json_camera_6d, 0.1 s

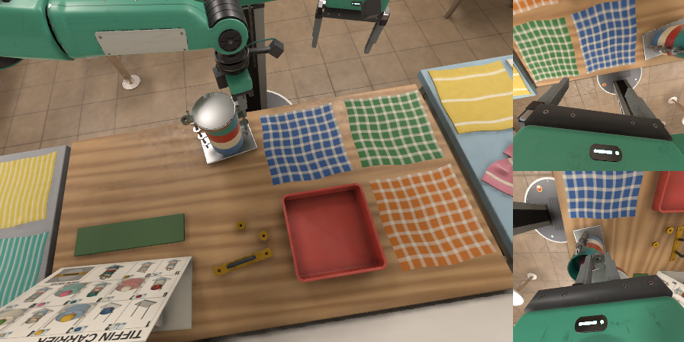R -40 -181 601, 6 35 93, 31 88 -36, 23. L 197 -296 543, 6 35 93, -97 -18 13, 110. Base. Camera 763, -6 -36 -93
{"right": {"position": [-0.040, -0.181, 0.601], "rotation": [0.949, -0.310, 0.052, 0.308, 0.883, -0.355], "gripper": 0.023}, "left": {"position": [0.197, -0.296, 0.543], "rotation": [-0.218, 0.917, -0.335, -0.974, -0.184, 0.128], "gripper": 0.110}, "base": [0.000, 0.000, 0.000]}

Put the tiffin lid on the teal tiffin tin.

{"right": {"position": [-0.049, -0.211, 0.616], "rotation": [0.949, -0.309, 0.056, 0.308, 0.884, -0.351], "gripper": 0.000}, "left": {"position": [0.197, -0.296, 0.543], "rotation": [-0.218, 0.916, -0.336, -0.974, -0.184, 0.129], "gripper": 0.110}, "base": [0.000, 0.000, 0.000]}
